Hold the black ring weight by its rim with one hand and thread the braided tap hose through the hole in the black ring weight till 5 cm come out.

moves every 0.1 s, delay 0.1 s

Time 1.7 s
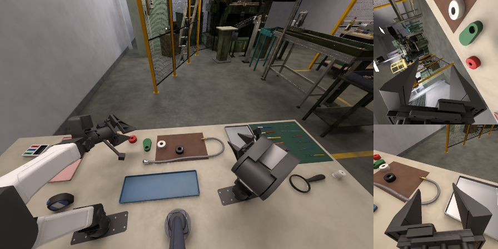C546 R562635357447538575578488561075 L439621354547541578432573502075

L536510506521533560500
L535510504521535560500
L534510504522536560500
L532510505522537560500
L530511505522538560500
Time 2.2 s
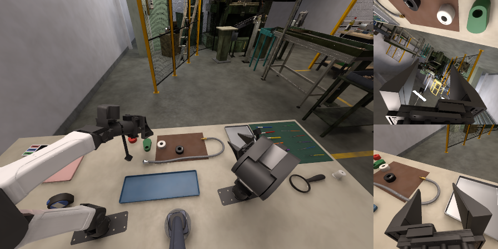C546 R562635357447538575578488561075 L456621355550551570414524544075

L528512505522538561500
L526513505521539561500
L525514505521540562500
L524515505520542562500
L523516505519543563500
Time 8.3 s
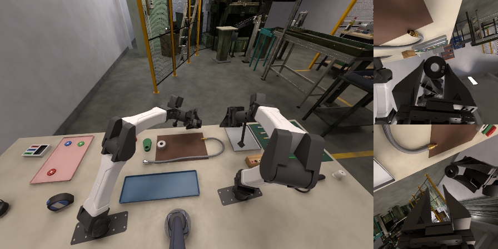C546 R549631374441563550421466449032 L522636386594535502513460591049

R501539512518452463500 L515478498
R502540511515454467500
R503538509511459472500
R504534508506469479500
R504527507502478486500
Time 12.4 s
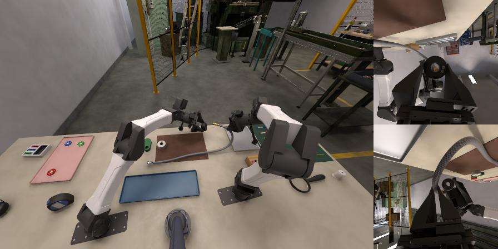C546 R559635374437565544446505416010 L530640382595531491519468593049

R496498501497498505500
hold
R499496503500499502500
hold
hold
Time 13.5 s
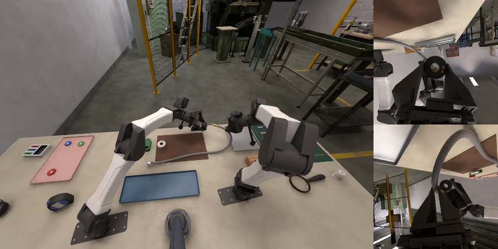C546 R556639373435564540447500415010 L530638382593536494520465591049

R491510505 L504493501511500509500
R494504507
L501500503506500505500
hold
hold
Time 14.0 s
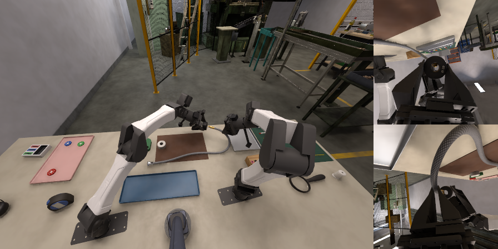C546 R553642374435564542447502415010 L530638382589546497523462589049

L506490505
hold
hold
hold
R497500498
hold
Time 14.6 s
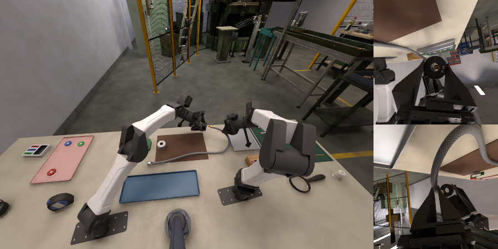C546 R553642374436564542447502415010 L529638382588548497523463590049

R496499498502501500500
R496498498
R495498498503500500500
R495498497
hold
hold
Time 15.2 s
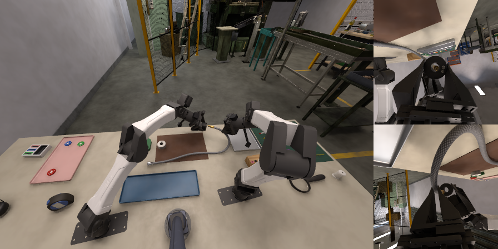C546 R553642374436563543447504416010 L529638382588548497523463590049

hold
R496500498
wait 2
R497500499501501500500
R498499499502501499500
R498499499503501499500
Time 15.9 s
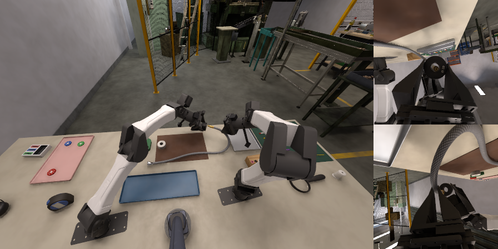C546 R552642374435563544447504415010 L529638382588548497524463590049

R498500498
hold
hold
hold
R498501499
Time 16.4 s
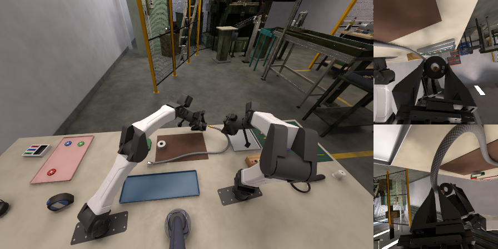C546 R552642374436562545446506416010 L529638382588548497524463590049

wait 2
R497503497
R495504496
R494506496
R494505496
R495504497
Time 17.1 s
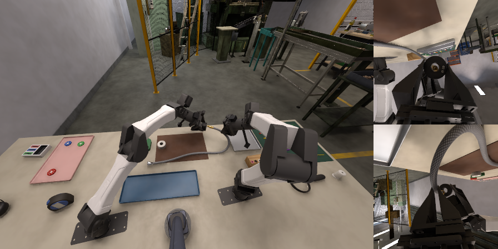C546 R551643374436562545447506416010 L529638382588548497524463590049

R496503497
hold
hold
hold
hold
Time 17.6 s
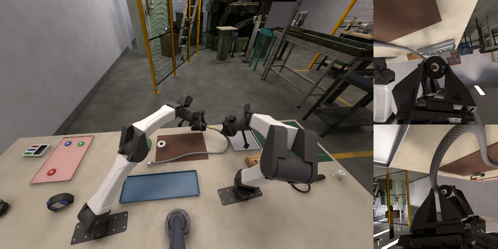C546 R551643374436562546446507416010 L529638382588548497524462590049

hold
R496502497
R494503497
R491503498
R487503499
R486505500499501500500
R485507501498501501500
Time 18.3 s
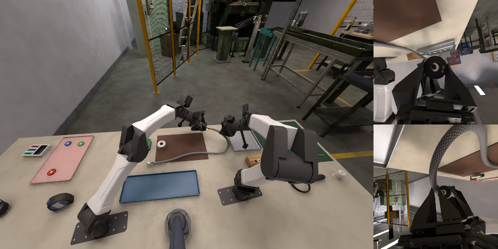C546 R549644374436562545447507415010 L529638382588548497524462590049

R485510501497502501500
R485512502496501501500 L508487505
R488510508497496502500 L512482504506498496500
R490508515498490503500 L517479503506494496500
R491510518497484504500 L522490501505490497500
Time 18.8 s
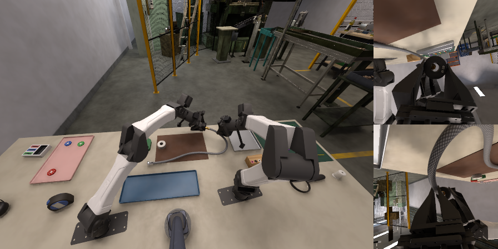C546 R546648375437565543447504415010 L529639383587550499522463590049

R490508520499479504500 L527503498503487499500
R489509517499477505500 L531508498503486501500
R488514511498476505500 L532502503504484501500
R484513507499476506500 L534488509507485497500
R482508507501477507500 L535483510508487495500
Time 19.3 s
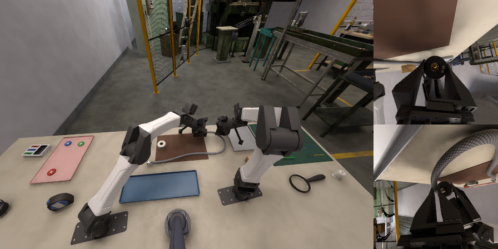C546 R546654380431567527463499407010 L533651381582557509512468594049

R485504504501481506500 L529484511507489495500
R487501502501485505500 L523485513506491495500
R489498502 L519485512
hold
hold
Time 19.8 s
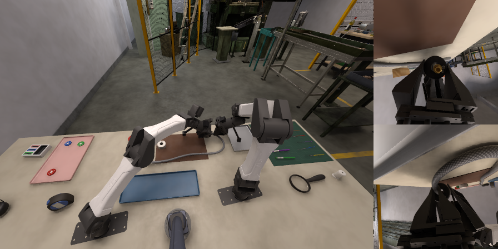C546 R543657382426565515479498402010 L538652381579559518503468595049

hold
hold
hold
R493497502500497503516
hold
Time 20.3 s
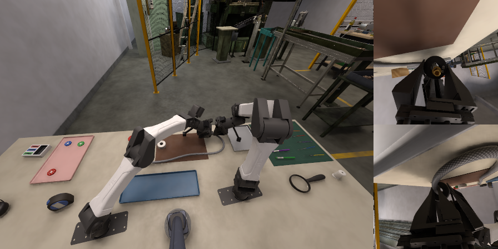C546 R543657382425565514480499402011 L538652381578559518502468595049

hold
hold
R494498502500499502509
R499494500501505498500
R506490498502514492500
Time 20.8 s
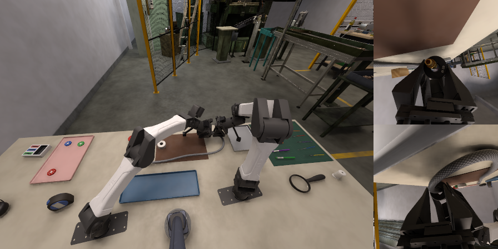C546 R543657381425565514481498402035 L538652381578559518502468595049

R512486497501524488500
R516484495499533485509
R519485498497539485500
R520493500494544488500
R521501496492547491500
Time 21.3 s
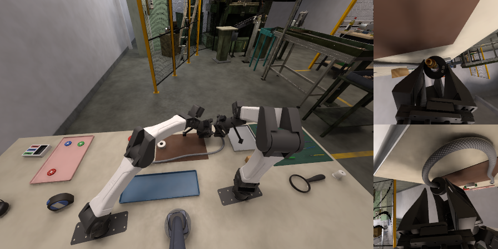C546 R546652379438572530458502409044 L538652381578559518502468595049

R522507491491549494500
R521509488492550496500
R519509486494550498500
R516509487496546500500
R513509488498542501500
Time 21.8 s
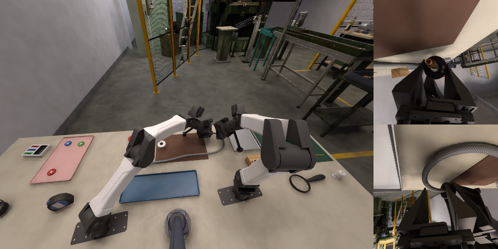C546 R552655374464580547418497443044 L538652381578559518502468595049

R510508491500534501500
R507506494501527501500
hold
hold
hold
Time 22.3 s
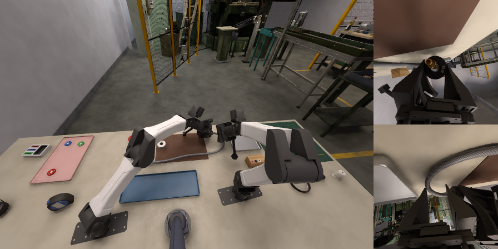C546 R554658370478582553405495468044 L538652381578559518502468595049

hold
R506506502500506500500
R511513503498507500500
R514518503497509500500
R514522502496509500500
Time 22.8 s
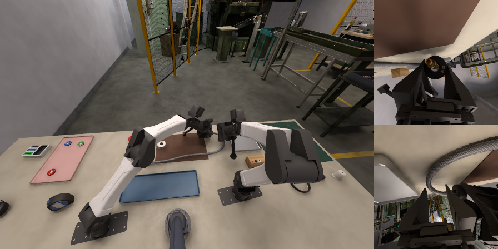C546 R556658372481581555404495473044 L538652381578559518502468595049

R512521501
R508517500498507499500
R506513500
R505511500
R504510499500504500500
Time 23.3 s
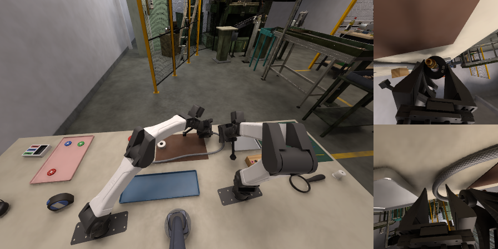C546 R558663372484583554402495479044 L538652381578559518502468595049

R504510499
R504510499500503500460
R504510499500503500460
R503510498499503500460
R501509496498502500480
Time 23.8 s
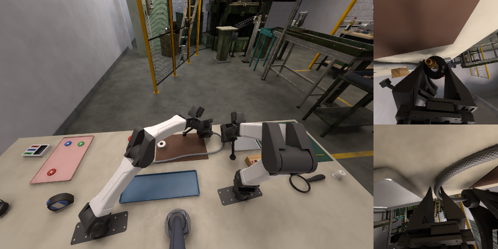C546 R559663373486582555402496481010 L538652381578559518502468595049

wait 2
R500508497498500501500
R498501503500495502500 L514480507506502494500
R495494510502488503500 L514482504505503495500
R492491514503481504500 L515482503505504495500
R490489516504476505500 L516483502
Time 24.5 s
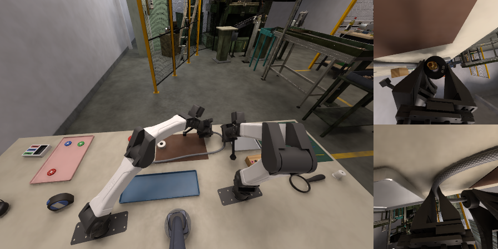C546 R559663373484582555403495478010 L538652382579559518502467595049

R490487517505472505500 L517485500
R491486515506471506500 L519486500504502496500
R491487513507469506500 L520487498
R491487511507468507500 L522487496
R490487509508468507500 L526486493
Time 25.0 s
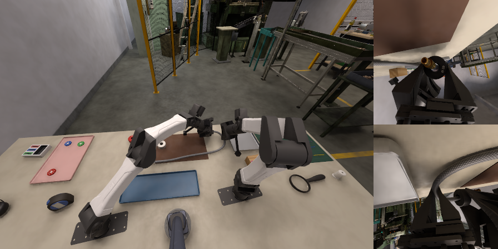C546 R558661376467579551411492455010 L539652382578559519502467594049

R491487506508468507500 L529485490
R492487504509468508500 L531484489
R492487502510468508500 L531484487503503494500
R494488500510468509500 L531483488504503493500
R496488498511469509500 L531481491505503492500
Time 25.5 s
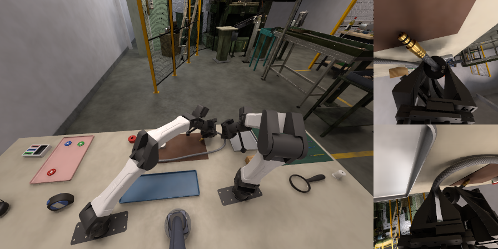C546 R556658377447574542430490430010 L544651380579558519503466594049

R497488497511472509500 L530481493
R497488498512475509500 L530480495506502491500
R497488499511480508500 L528480496
R498490500509484507500 L524482497
L519484500505501493500
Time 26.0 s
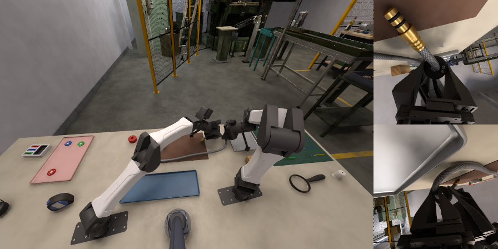C546 R556657374431566530452490413010 L550649376581556518504465593049

R499493504506492504500 L516485502
R499493505
hold
hold
hold
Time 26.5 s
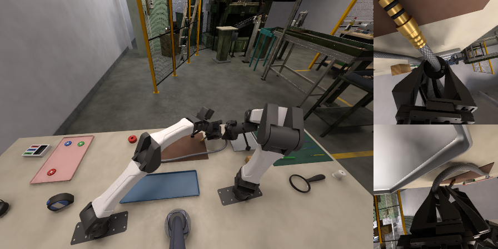C546 R556656373428564528458492410010 L550649376581556518504464593049

R500500500500500500500
hold
hold
hold
R500500500500500500513
hold
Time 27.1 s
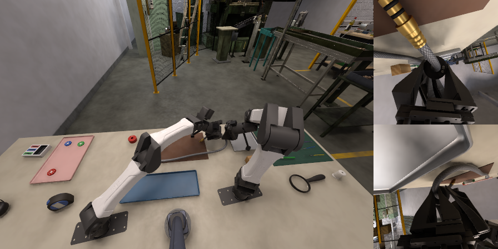C546 R556656373428564527458492410013 L550649376581556518504464593049

hold
hold
R501499501500500500511
R505485502504501501500 L512493504505500496500
R510468504507502501500 L511501505506501498500
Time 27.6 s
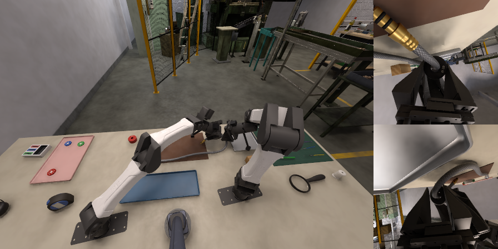C546 R556656373428564527458492410034 L550649376581556518504464593049

R518451500509502500500 L511507504507501499500
R525436495511503499500 L511511504506501500500
R527431486511503498500 L511510502
R525435473508504498500 L512507501506501499500
R518449464504503499500 L512504501506501499500
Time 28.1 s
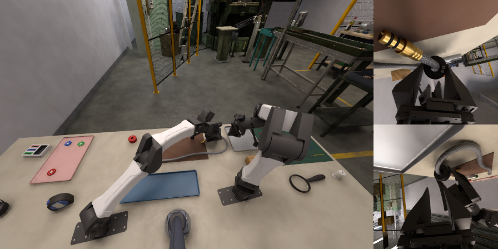C546 R565640373433563539452503412034 L550655375578559518505465593049

R510461464501503501500 L513503501
R504472471500502502500 L513504501506502498500
R500479479500501502500 L512507500505502499500
L511509500
R499486494 L511512499504502500500
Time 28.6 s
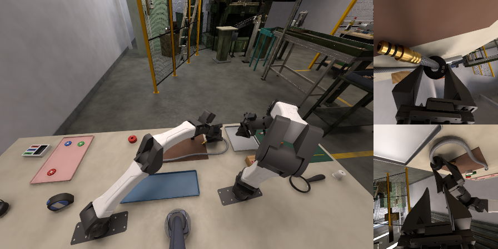C546 R569632363435564541448502414034 L551655375578560520505463593049

hold
L510512499
R500489502
hold
hold
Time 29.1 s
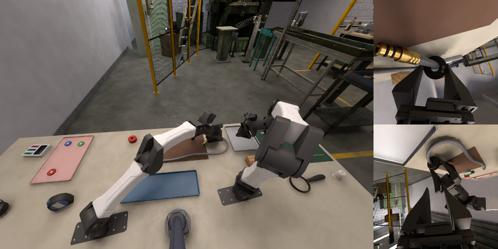C546 R568631362434564540449501414034 L551655375578559520505462592049

hold
hold
L508514498
L508515498502501501511
L508516498
hold
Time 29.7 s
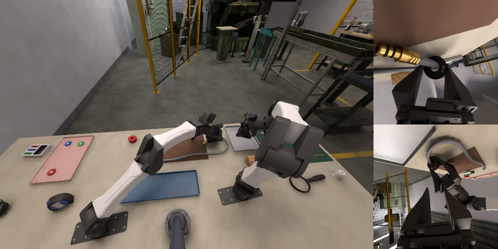C546 R568631362434564540449501414034 L551655375578559520505462592059

L507516497501501501500
L505513497500502501500
L498499492499503503500
L490483486497505504500
L480470481495506506500
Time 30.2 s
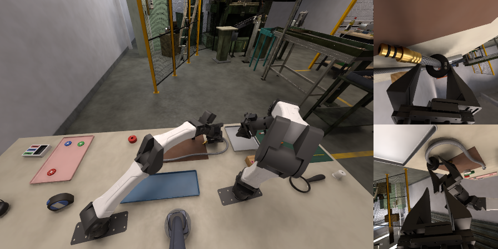C546 R568631362434564540449501414034 L552655375578559520505461592060

L470458476494507508500
L460448472492507509500
L455442470492507509500
L449444472492505508500
L444451474492503508500
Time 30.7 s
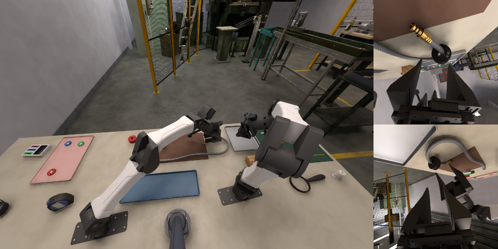C546 R568631362434564540449501414034 L543643369574566513513467594060

L446465477492502508500
L453476480492501507500
L465485484
L476491487495502504500
L484493489
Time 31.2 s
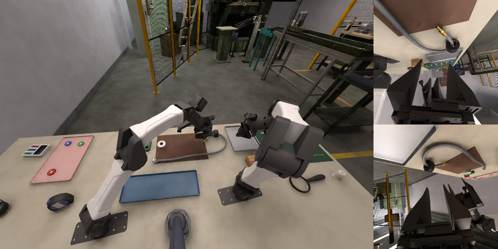C546 R568631362434564540449501414034 L529635365569571509514474596060

L490491492498502501500
hold
L494488496
hold
hold
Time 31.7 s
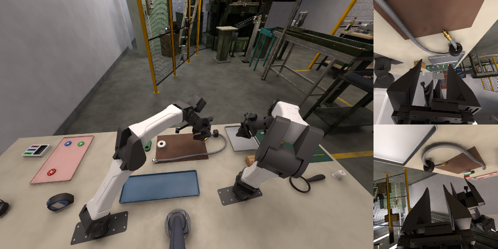C546 R568631362434564540449501414034 L527636363567574506515478596060

hold
hold
hold
hold
hold
